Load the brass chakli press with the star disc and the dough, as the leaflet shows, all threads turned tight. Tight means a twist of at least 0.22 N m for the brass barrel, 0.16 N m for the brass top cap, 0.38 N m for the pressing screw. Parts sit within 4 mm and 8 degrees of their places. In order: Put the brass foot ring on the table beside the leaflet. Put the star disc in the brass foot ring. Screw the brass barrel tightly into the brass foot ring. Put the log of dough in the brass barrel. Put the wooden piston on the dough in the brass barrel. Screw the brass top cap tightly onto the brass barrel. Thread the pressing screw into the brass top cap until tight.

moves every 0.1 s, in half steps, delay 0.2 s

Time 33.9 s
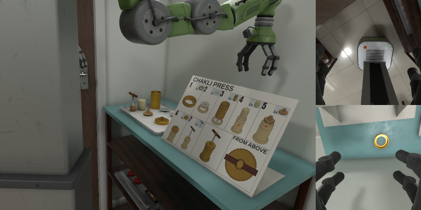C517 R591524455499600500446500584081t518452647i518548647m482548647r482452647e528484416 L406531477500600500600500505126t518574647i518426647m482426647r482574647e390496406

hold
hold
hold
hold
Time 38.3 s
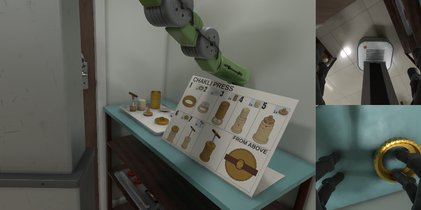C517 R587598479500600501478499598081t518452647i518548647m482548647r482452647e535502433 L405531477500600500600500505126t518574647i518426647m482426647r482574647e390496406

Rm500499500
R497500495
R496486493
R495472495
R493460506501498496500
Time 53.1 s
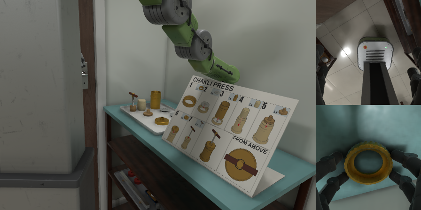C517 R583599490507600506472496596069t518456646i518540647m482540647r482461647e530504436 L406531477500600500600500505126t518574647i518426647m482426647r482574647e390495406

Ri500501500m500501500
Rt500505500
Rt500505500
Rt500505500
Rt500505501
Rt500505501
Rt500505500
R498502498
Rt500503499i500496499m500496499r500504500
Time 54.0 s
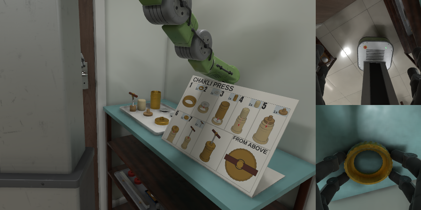C517 R583599490507600506472496596065t518460647i518541647m482541647r482461646e530504437 L405531477500600500600500505126t518574647i518426647m482426647r482574647e390495406

Rt500511498i500484497m500484497r500515498
Rt500518497i500474495m500475495r500525495
R498496498t500521496i500473494m500473494r500528493
R496488499
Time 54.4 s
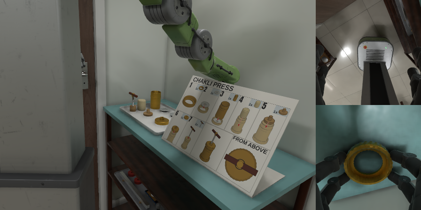C517 R583599490507600506472496596061t518461646i518538646m482537646r482463646e530504437 L406531477500600500600500505126t518574647i518426647m482426647r482574647e390495406

R495476497
R495466495
R497462495
R497464497
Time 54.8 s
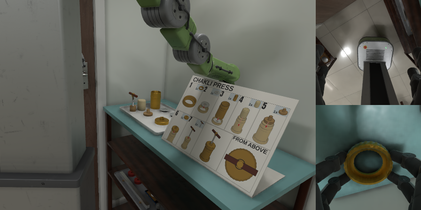C517 R583595490506600506472496596060t518462646i518538646m482537646r482464646e527509434 L406531477500600500600500505126t518574647i518426647m482426647r482574647e390495406

R497472497
hold
hold
hold
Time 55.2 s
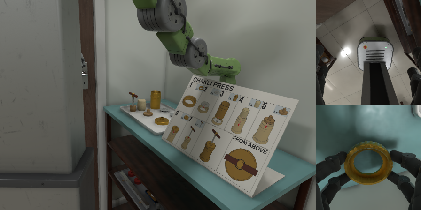C517 R583590490507600506472496596060t518462646i518538646m482537646r482464646e526510432 L406531477500600500600500505126t518574647i518426647m482426647r482574647e390495406

hold
R492480502
R486464509
R472450522
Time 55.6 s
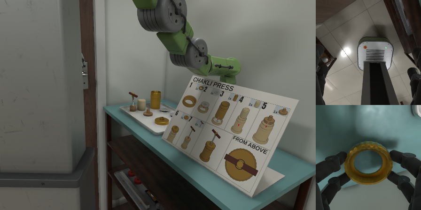C517 R583589490507600506472496596060t518462646i518538646m482537646r482464646e525511432 L406531477500600500600500505126t518574647i518426647m482426647r482574647e390495406

R457442536
R440444552
R429452562
R422458564
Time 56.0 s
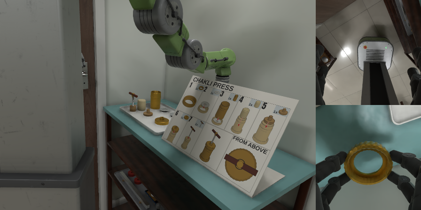C517 R575579498507600507472496596060t518462646i518538646m482537646r482464646e521511434 L406531477500600500600500505126t518574647i518426647m482426647r482574647e390495406

R419458562
R410462550
R404466537
R397474514500498502500
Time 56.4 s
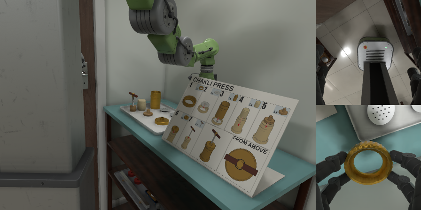C517 R558571511507600506472496596060t518462646i518538646m482537646r482464646e514510440 L406531477500600500600500505126t518574647i518426647m482426647r482574647e390495406

R394480494500496500500
R394488474500492500500
R397494459500490500500
R400500446500488502500
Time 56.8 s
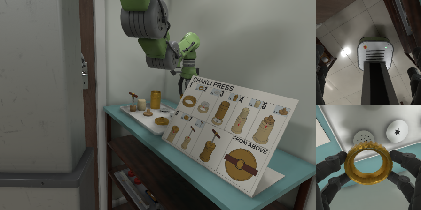C517 R536567512507600507470496595060t518462646i518538646m482537646r482464646e503516436 L406531477500600500600500505126t518574647i518426647m482426647r482574647e390495406

R405504439498488502500
R414508431498488500500
R420510425498488500500
R431514415498488500500
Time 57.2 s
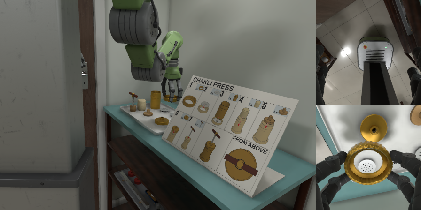C517 R516567500506600508462495592060t518462646i518538646m482537646r482464646e493524423 L406531477500600500600500505126t518574647i518426647m482426647r482574647e390495406

R445516405498486502500
R466518397500488502500
R483520393500488500500
R503524391498488500500
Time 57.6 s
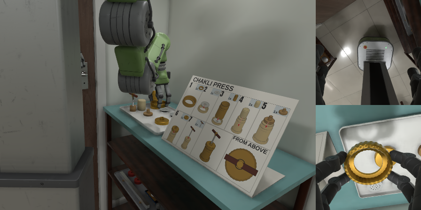C517 R504570481505600508454495588060t518462646i518538646m482537646r482464646e486530403 L405531477500600500600500505126t518574647i518426647m482426647r482574647e390495406

R518524394498488500500
R531524397498488500500
R540524399498488500500
R544524401498490500500
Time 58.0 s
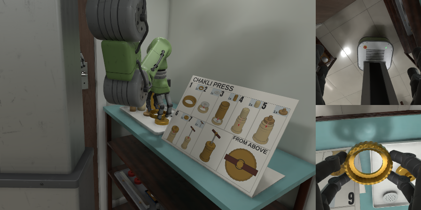C517 R507575459504600509446495584060t518462646i518538646m482537646r482464646e481531382 L405531477500600500600500505126t518574647i518426647m482426647r482574647e390495407

R544524401500494498500
R544524401
R545524404
R546528408498500498500
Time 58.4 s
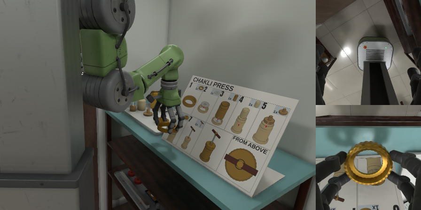C517 R516581438503600509442495581060t518462646i518538646m482537646r482464646e470529370 L405531477500600500600500505126t518574647i518426647m482426647r482574647e390495407

R542532419
R536532437
R529530453
R521524467
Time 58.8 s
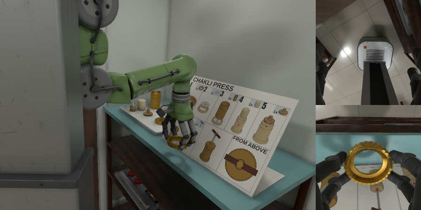C517 R525587422503600509442495581060t518462646i518538646m482537646r482464646e460528372 L405531477500600500600500505126t518574647i518426647m482426647r482574647e390495407

R517518476
R509510486
hold
hold
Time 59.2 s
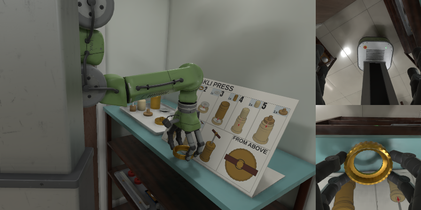C517 R529591417504600508442495581060t518462646i518538646m482537646r482464646e458528376 L405531477500600500600500505126t518574647i518426647m482426647r482574647e390495407

R500498498
hold
hold
R502500498
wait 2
Rt500519496i501474494m501474494r501527492
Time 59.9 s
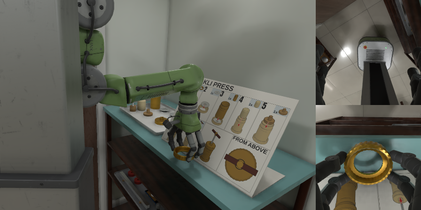C517 R529592416504600508442496581060t519462646i518538646m482537646r482464646e458528376 L405531477500600500600500505126t518574647i518426647m482426647r482574647e390495407

Ri501474494m501474494r501527492
Ri501474495m501474495r501527493
R500506500i501474495m501474495r501527493
R502520500i501474495m501474495r501527493
R502526500i501473494m501474494r501527492
R502524500i501473494m501474494r501527492
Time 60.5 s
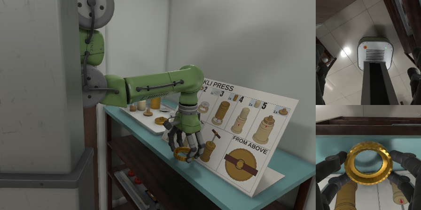C517 R529594417504600508442496581060t519463646i518538646m482538646r482464646e459529376 L405531477500600500600500505126t518574647i518426647m482426647r482574647e390495407

R500518500i501473494m501474494r501527493
R500514498i501473494m501474494r501526493
R500508498i501473494m501474494r501526493
R500504498i501473494m501474494r501527493
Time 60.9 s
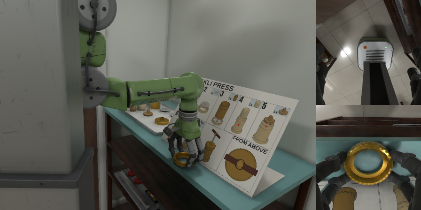C517 R529598417504600508442496581060t519463646i518538646m482538646r482464646e459529376 L405531477500600500600500505126t518574647i518426647m482426647r482574647e390495407

Ri501473494m501474494r501527493
Ri502473494m502474494r501527493
Ri502473494m502474494r502526493
Ri502473494m502474494r502527493
Rt499514497i501480496m501480496r501520495
Rt500505499i500493499m500493499r500507499
Rt500499500i500501500m500501500r500499500
Rt500499500i500501500m500501500r500499500
Rt500498500i500501500m500501500r500499500
